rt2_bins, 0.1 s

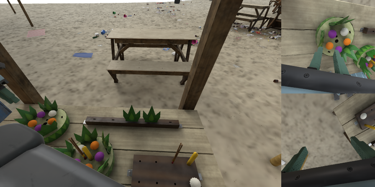R 325 -327 336, 0 0 -100, 0 100 0, 110. L 288 701 184, 7 -29 -96, 19 -94 30, 28. Base. Head 23 42. Camera 154 32 569, 68 29 -67, 39 -92 0

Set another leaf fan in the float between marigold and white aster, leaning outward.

0 128 128 128 128 128 128 0 136 112 131 128 128 119 191 128 128 128 128 128
